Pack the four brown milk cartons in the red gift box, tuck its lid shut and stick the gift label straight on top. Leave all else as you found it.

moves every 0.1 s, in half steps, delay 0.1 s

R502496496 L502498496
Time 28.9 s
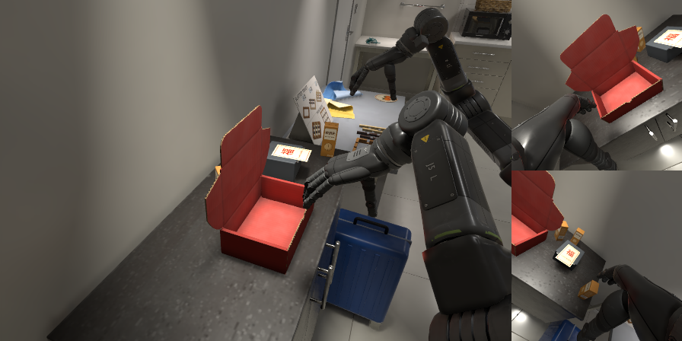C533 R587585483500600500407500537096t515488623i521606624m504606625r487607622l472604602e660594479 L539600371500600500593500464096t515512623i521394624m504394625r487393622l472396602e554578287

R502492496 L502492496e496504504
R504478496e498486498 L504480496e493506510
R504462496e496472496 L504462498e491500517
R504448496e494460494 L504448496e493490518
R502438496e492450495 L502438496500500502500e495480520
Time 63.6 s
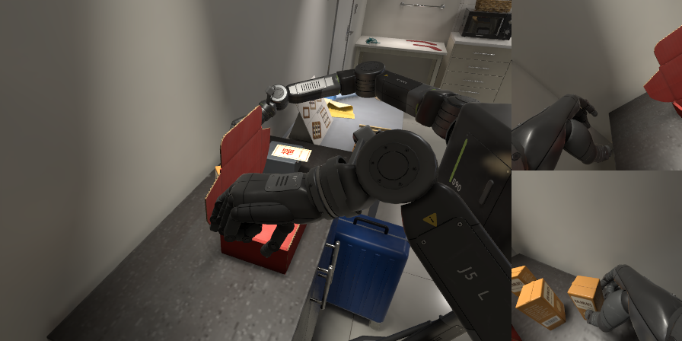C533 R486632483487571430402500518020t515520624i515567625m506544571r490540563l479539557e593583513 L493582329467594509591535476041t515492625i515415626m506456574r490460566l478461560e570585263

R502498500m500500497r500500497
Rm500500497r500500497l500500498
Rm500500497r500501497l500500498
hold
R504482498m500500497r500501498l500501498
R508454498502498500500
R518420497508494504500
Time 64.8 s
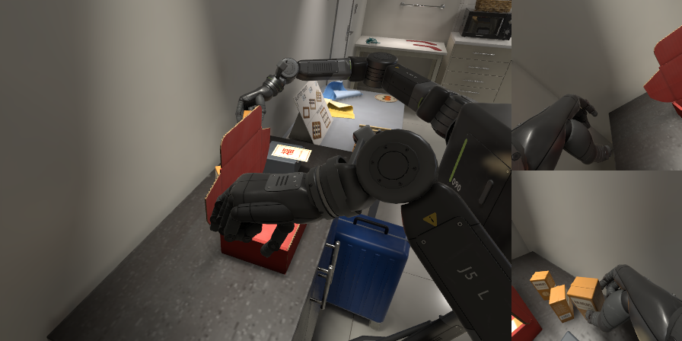C533 R495608482491579439400494507021t514520624i515567625m507545563r490542556l478542551e602575516 L493582329467594509591535476041t515492625i515415626m506456574r490460566l478461560e570585263

R576394457539468512500
R581404443543464513500
R586422429545460515500e522474501
R583442419549458515500e518472499
R577464409549458515500
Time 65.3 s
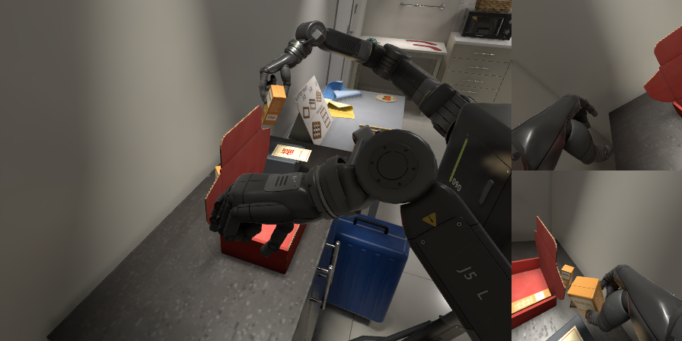C533 R513585473494594467404485477021t514520624i515567625m507545563r490543556l478542551e610569517 L493582329467594509591534476041t515492625i515415626m506456574r490460566l478461560e570585263

R568484404549458515500
R560502398549458515500
R550518397549460515500
R535536392549460515500e456452473
R523550390549460515500e442444462
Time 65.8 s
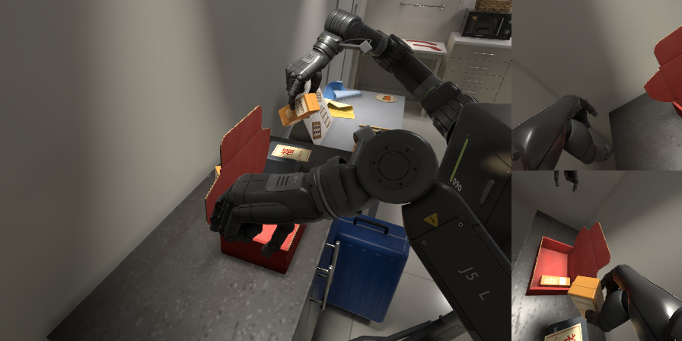C533 R529583451485599505420491441021t515520624i515567625m507545563r490543556l478542551e607562515 L493582329467594509591535476041t515492625i515415626m506456574r490460566l478461560e570585263

R509562389549460515500e425440449
R493572392547460515500e406446432
R476578395543462513500e395452418
R462582404539466514500e392466406
R449582413537468512500e394482400
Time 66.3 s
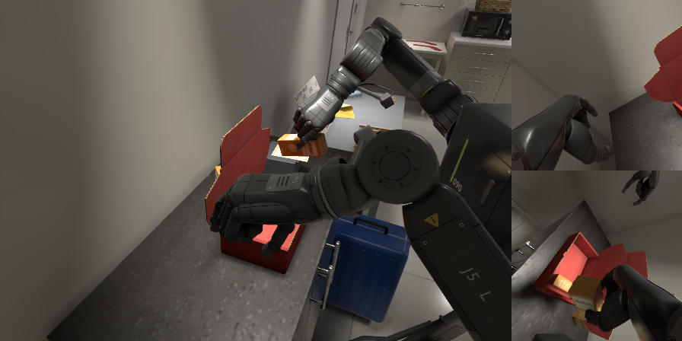C533 R528599426466587536444512418021t515520624i515567625m507545563r490543556l478542551e588549501 L493582329467594509591535476041t515492625i515415626m506456574r490460566l478461560e570585263

R439578426533472512500e402502400
R442568437527476510500e418512413
R453552455521482509500e442512431
R470532474512490505500
R485512491
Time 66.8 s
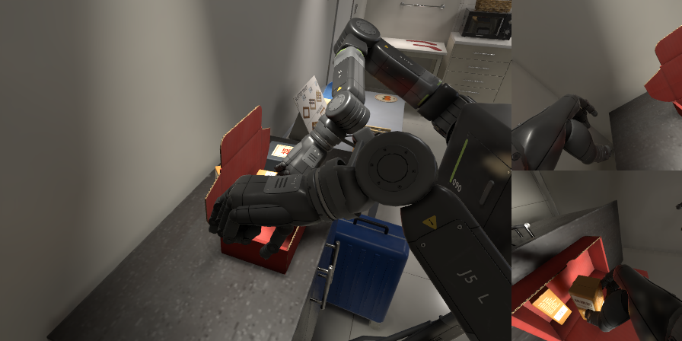C533 R514616408450572548461531413021t516521624i515567625m507545563r490543556l478542551e566548478 L493582329467594509591535476041t515492625i515415626m506456574r490460566l478461560e570585263

R498500502500498502500
R502496504
hold
hold
hold
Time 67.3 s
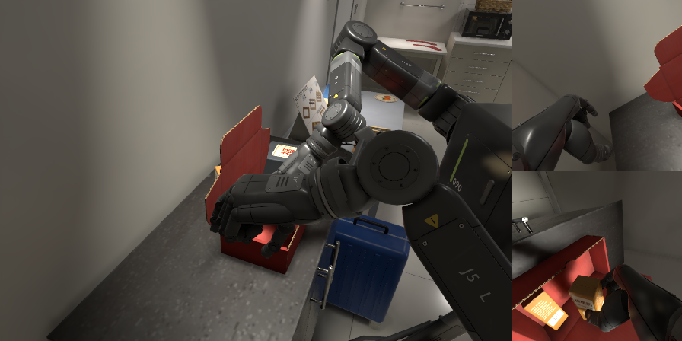C533 R512618407448570549463533413021t516521624i515567625m507545563r490543556l478542551e564549476 L493582329467594509591535476041t515492625i515415626m506456574r490460566l478461560e570585263

R500496504t501528492
hold
hold
hold
hold
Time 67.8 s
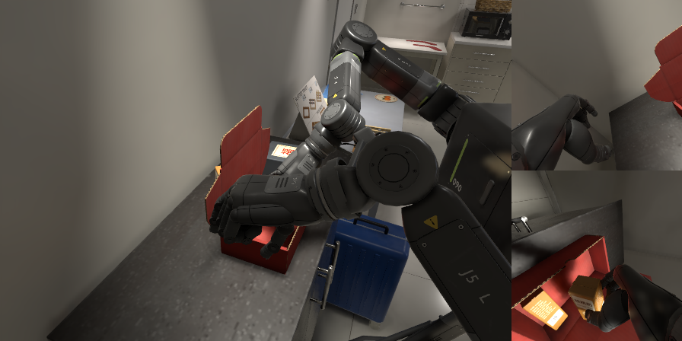C533 R512618407448570549463533413021t515521624i515567625m507545563r490543556l478542551e564549476 L493582329467594509591535476041t515492625i515415626m506456574r490460566l478461560e570585263

R498520502t500527492i504475491
R494544502t500524494i504477493
R492560502t500521495i503479494
R494558502t501520495i503481494
R498548504t501518496e486526495
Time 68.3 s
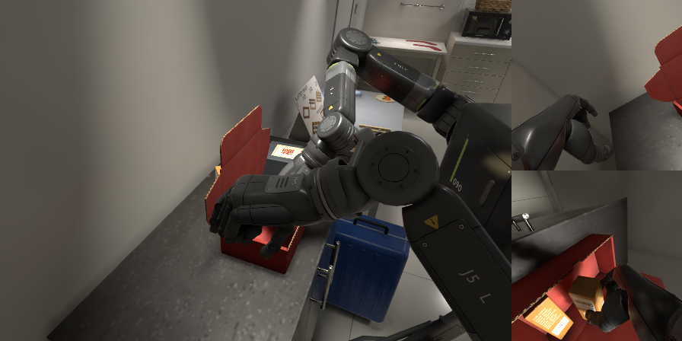C533 R510627407448570549463533413021t514521624i515568626m507545563r490543556l478542551e561553475 L493582329467594509591535476041t515492625i515415626m506456574r490460566l478461560e570585263

R502540508i503482495e492520498
R507532512t501517496i503483495
R509530511
R504526508
R502522506t501516497i502484496
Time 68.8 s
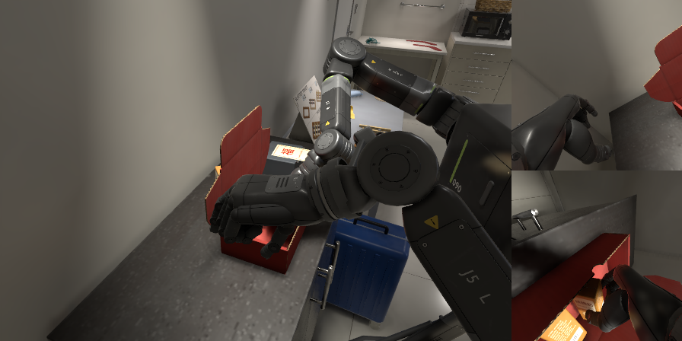C533 R511637409448570549463533413021t514520624i515568625m507545563r490543556l478542551e559559476 L493582329467594509591535476041t515492625i515415626m506456574r490460566l478461560e570585263

R502512502
hold
hold
R504498502
hold
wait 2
